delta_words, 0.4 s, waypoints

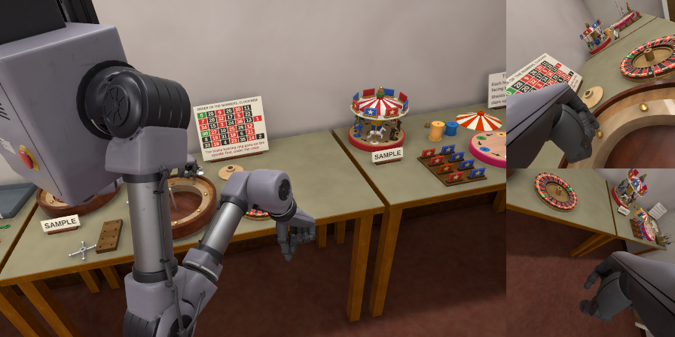R 28 649 563, -2 93 -38, 52 33 79, 10, tips 15 29 124, 22 64 126, 5 44 74, -11 40 66, -27 38 59. L -331 797 1122, 12 99 10, -77 15 -62, 0, tips 21 -44 80, 20 -47 124, 5 -43 74, -11 -40 67, -27 -38 59. Base. Camera 879, -6 57 82, 99 10 0

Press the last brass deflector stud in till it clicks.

R right 0 L left 1 down 10 near 1i500499501 B500500500
